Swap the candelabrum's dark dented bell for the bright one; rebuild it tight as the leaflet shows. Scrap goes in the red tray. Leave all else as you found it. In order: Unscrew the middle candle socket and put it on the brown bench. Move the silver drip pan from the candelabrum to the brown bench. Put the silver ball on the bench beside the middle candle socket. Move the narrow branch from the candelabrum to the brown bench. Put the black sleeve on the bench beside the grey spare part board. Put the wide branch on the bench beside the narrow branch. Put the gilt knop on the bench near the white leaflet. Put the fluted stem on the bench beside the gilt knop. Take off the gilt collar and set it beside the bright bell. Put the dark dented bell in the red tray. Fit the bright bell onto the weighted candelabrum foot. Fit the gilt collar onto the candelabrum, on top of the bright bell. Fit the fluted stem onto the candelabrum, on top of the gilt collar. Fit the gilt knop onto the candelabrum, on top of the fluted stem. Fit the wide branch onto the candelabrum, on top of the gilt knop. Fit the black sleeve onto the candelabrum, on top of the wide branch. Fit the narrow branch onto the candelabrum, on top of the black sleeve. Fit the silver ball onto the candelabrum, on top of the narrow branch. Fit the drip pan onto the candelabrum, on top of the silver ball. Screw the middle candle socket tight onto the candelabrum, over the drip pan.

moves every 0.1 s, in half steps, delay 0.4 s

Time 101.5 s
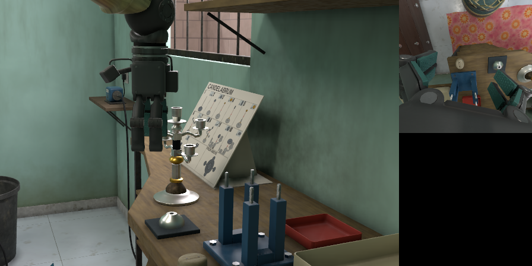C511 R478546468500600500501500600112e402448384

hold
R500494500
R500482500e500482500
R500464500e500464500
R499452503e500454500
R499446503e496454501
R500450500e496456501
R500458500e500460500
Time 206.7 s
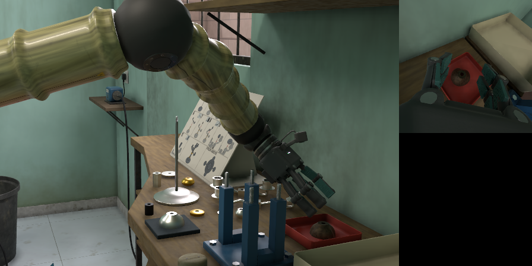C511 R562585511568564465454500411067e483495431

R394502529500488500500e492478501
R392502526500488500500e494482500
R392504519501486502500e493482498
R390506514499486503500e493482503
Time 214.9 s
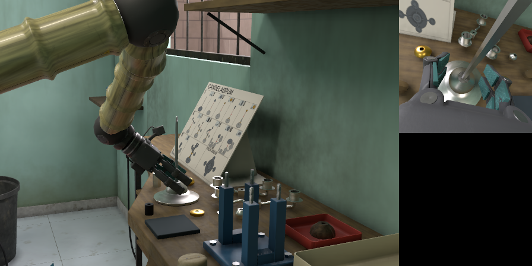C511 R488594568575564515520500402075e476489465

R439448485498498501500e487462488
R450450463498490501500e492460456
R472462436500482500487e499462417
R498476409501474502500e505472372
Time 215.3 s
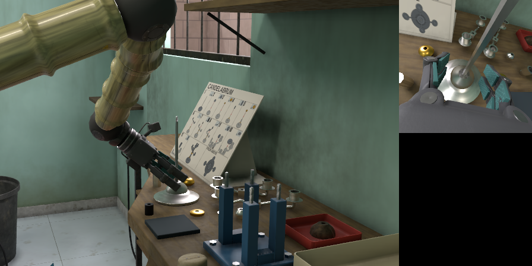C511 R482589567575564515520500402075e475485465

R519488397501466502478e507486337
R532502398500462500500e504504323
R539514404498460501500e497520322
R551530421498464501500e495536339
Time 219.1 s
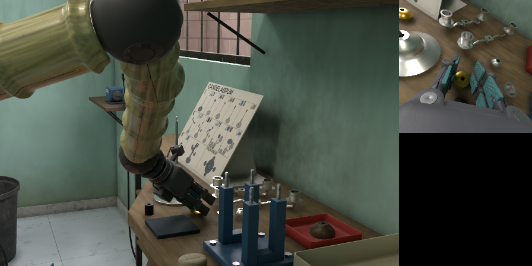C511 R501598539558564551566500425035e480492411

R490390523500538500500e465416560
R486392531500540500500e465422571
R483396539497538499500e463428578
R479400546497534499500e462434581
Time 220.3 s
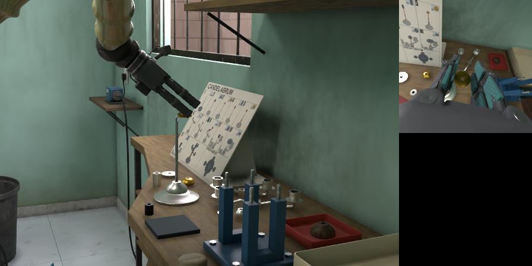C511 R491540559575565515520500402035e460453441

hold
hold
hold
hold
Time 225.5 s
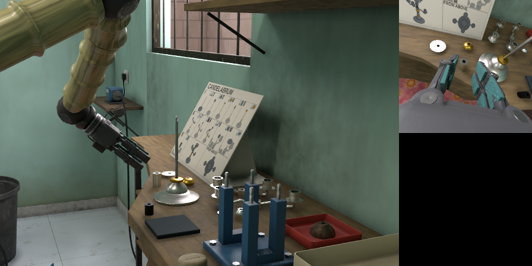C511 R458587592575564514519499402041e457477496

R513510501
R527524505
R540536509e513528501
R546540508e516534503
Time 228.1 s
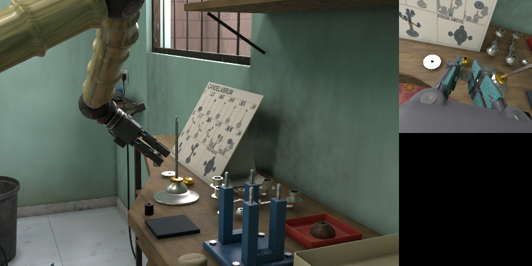C511 R472577593575564516520500402023e459472487

R527406452e492454422
R532416443e494460417
R539428432e500468410
R540448429e503480411
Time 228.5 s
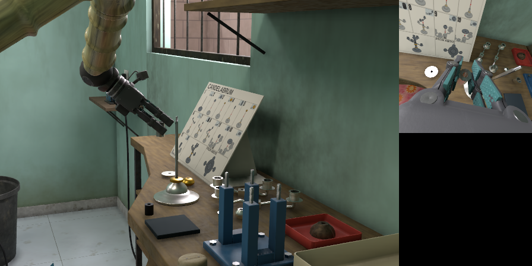C511 R476554587575564516520500402023e458460472

R531482446e505494440
R518510468e508504471
R507514489e506504493
hold
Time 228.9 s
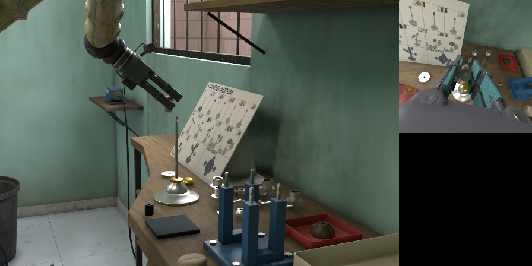C511 R483537574575564516520500402023e458453453

hold
hold
R500512500
R502524499
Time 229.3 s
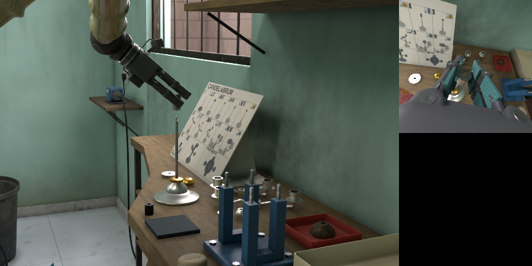C511 R487538568575564516520500402023e459453449

R500530500
R501528502e510514509
R498528501e510516509
R500530500e510516509
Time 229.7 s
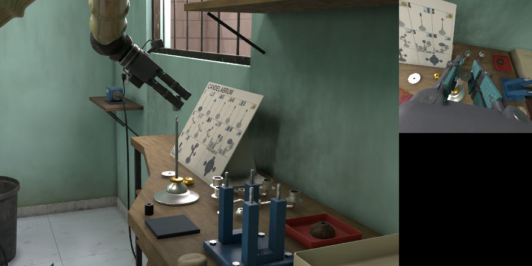C511 R487540568575564515520500402023e460454450

R500542500e511518513
R500556500e513524518
R498570501e517532523
R498576501e521538526
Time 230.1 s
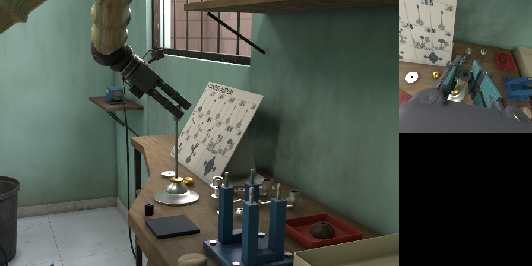C511 R487545568575564515520500402023e461456452

R500580500e521540528
R499582498e521542528
R497580499e519542529
R498576501e519542527
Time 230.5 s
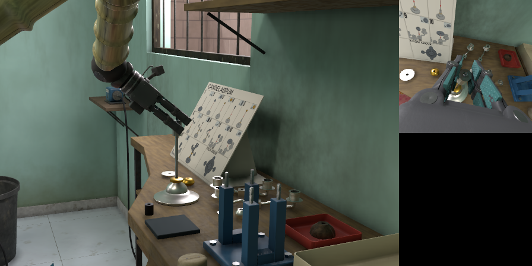C511 R487559568575564515520500402023e465464457

R500560500e514536520
R500540500e509524514
R497520499
hold
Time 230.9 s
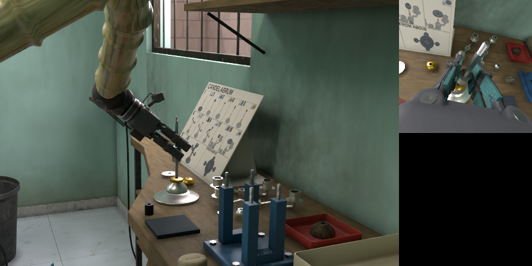C511 R487574568575564515520500402023e468470462

hold
hold
R500500500500500500518
hold
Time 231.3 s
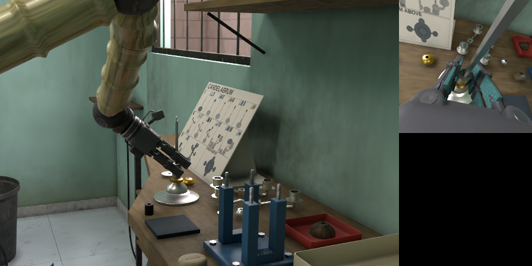C511 R487584568575564515520500402023e470476465

hold
hold
hold
R491494499
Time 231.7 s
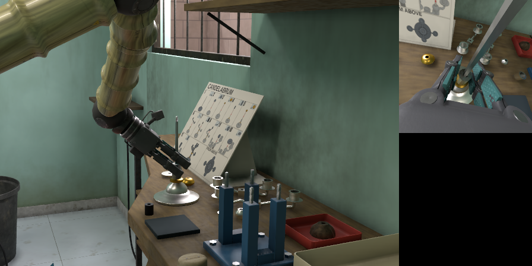C511 R487584568575564515520500402042e471476465

R482484498
R466470496e490478495
R450458493e485470493
R435454492500496500500e481464494
R430456501500492500505e478464500
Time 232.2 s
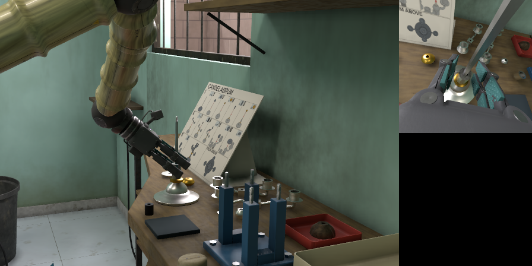C511 R485582567575564515520500402041e470475465

R440482516498490501500e483482517
R458512535498490501511e492504535
R490536557500488500500e502526546
R514546572500484500503e509540548
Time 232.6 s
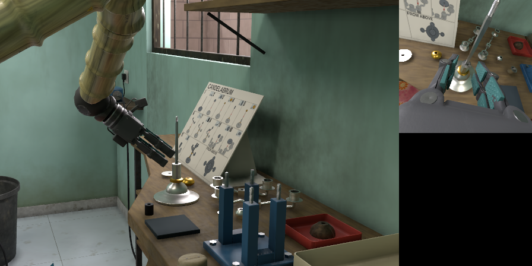C511 R473573566575564518523500403043e466467464

R536546574500482500500e513544536
R551538573500482500500e514542527
R561536565500484500500e517542517
R563536553502486499500e517540511
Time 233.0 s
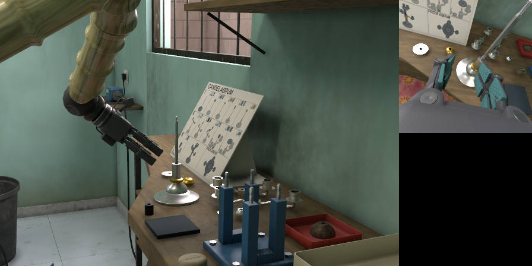C511 R468577575573564523530500405057e465469470

R549532535502490499500e515534505
R533522520e511524502
R516510509
R503504503500498500500
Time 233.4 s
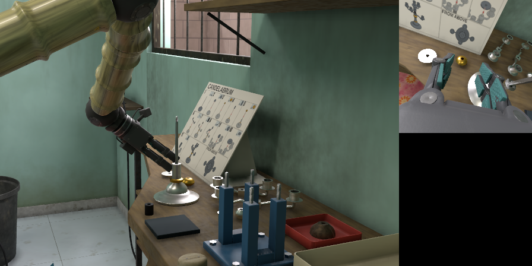C511 R480587591570564532542499409057e468481478

R500500500
hold
hold
hold
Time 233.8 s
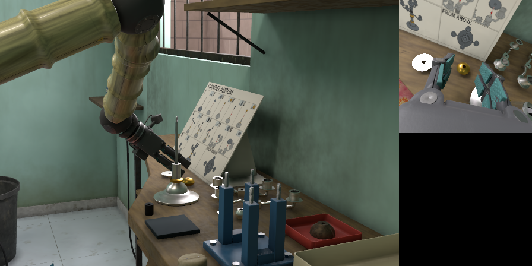C511 R485590594569564534544500410057e470484479

R510508503
R520518507
R533530513
R538534516e510534509
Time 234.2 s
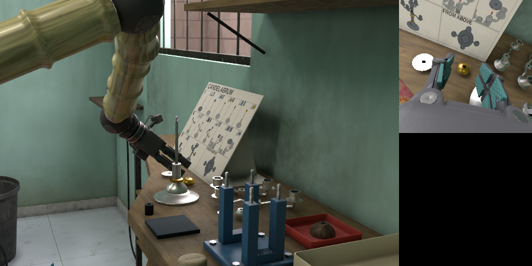C511 R485590594569564534545500411057e470484479

R533530515e511534507
R525524510
R513510506
hold
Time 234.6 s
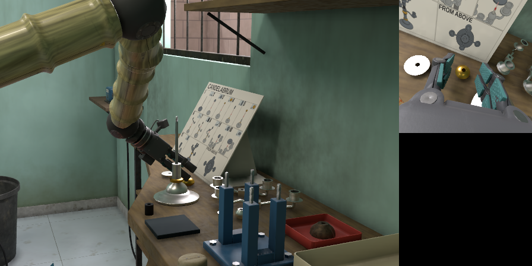C511 R490595596569564534545500410057e470487481

hold
R499500498500500500477
hold
hold
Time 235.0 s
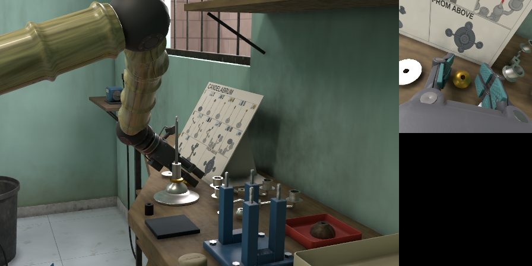C511 R494599598569564534545500410057e472492482

hold
R498498501
R498486501
R500466500500500500495
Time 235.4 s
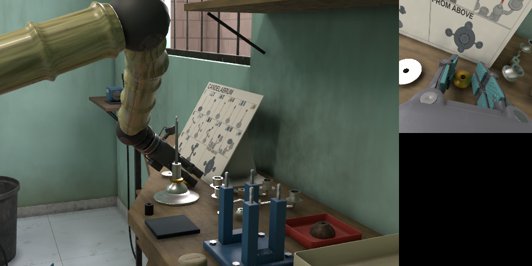C511 R494599598569564534545500410038e472492482

R499434498500502500500e491460482
R499408496500506500500e485446478
R498396490500510500500e480438475
R496392484500512500500e476434475
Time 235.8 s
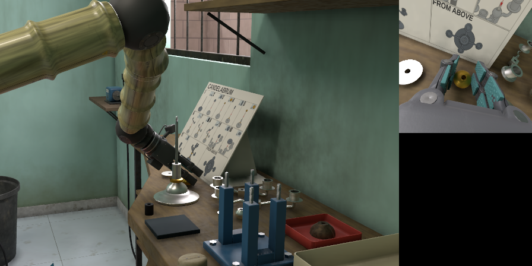C511 R494597598569564534545500411038e471491482

R494392479500512500500e475434469
R493394471500514500500e475436467
R490396463500514500500e474438460
R488398456500514500500e473438457
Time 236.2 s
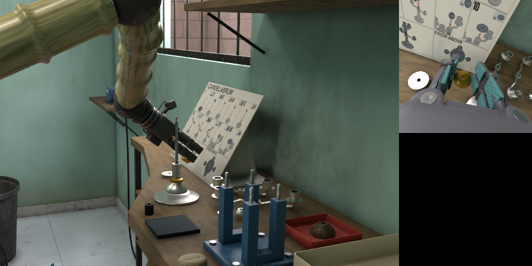C511 R494575596570564530539500408038e467477476

R485404444500514500500e473440450
R484412434498514501500e474444443
R480430424498512501500e480454435
R479450422498512501500e484462434
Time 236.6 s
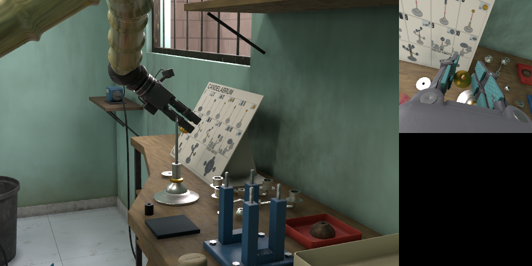C511 R492553588573564524530500405038e462463467

R486482439
R493510464500506500500
R497516486
hold
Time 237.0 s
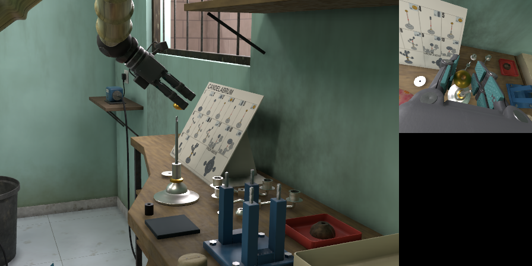C511 R488537573575564517522500403038e458453453

hold
hold
R500512500
R499524498
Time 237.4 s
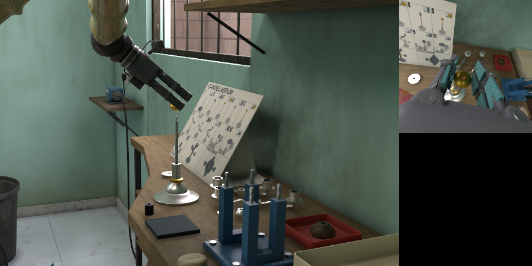C511 R487539568575564515520500402038e458452450

R497530499e511514507
R498528501e512516508
R501528502e510514509
R500532500e508512510
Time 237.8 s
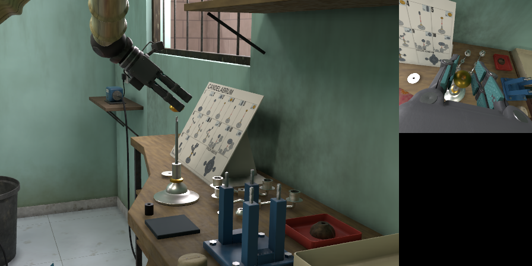C511 R487540568575564515520500402038e458452450

R498542501e511518513
R500554500e515524518
R500568500e517530523
R500572500e520534525
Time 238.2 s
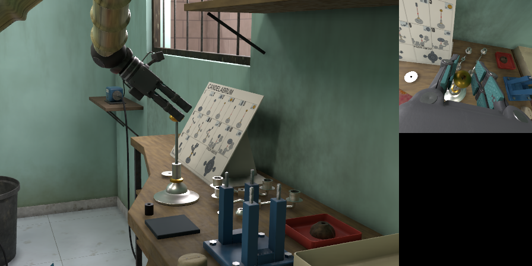C511 R487547568575564515520500402038e460455452

R498576501e521538528
R498574501e519538527
R498560501e515532522
R500538500500498500500e509522514
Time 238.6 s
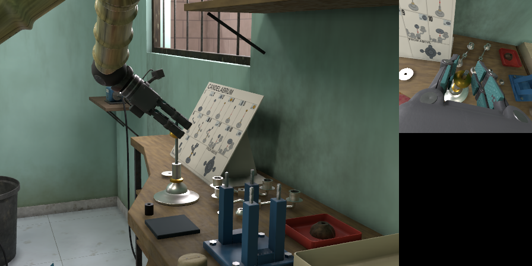C511 R487561568575564515520500402038e464462458

R500518500e506510504
hold
hold
R500500500500500500519
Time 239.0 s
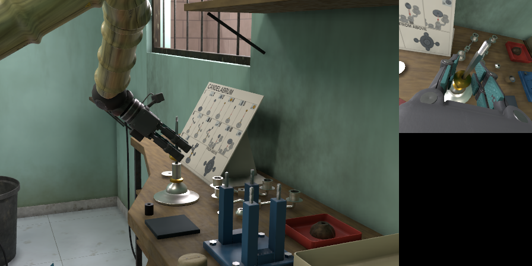C511 R487574568575564515520500402038e467468462

hold
hold
hold
R494494500
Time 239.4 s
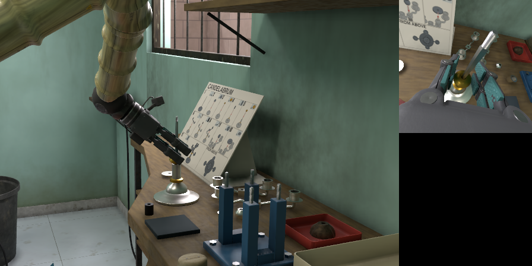C511 R487574568575564516520500402038e467469463

R484486497
R468472495
R452458490e482468492
R437448481500502504500e480464482
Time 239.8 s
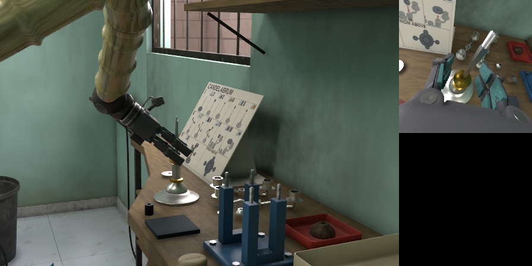C511 R487574568575564516520500402057e467469463

R434444467498506511500e480460465
R454456447496508517500e489470442
R487478426495508521500e505488417
R526504422497508525494e519512403
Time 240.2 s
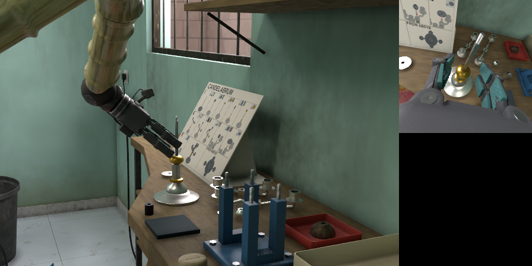C511 R479568566575564516520500402057e465464462

R562524432496510529500e529534408
R584536451496512534491e536550425
R596538470496514536500e537558445
R599538486498514535495e537562467
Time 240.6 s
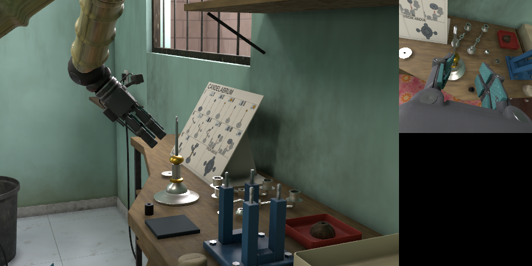C511 R474561551565575510515500401054e464459444

R602538498500514534500e537566484
R602536504500512534500e536568499
R600536511500512534500e535572513
R600536516501512532500e531570525
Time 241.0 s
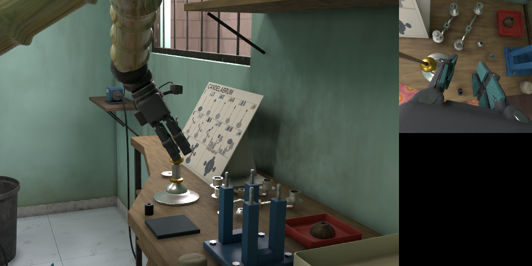C511 R490568545547588503507500400042e470468433

R597538519502512529500e528572534
R596538522503510525500e524570542
R592542523504508522500e522570554
R575540519502506516500e518566547
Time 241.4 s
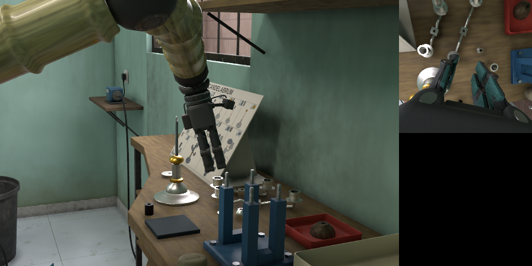C511 R512575547523597499497500400040e478482433

R551536515502504510500e510546537
R526524507501502504500e504526518
R508508503
hold
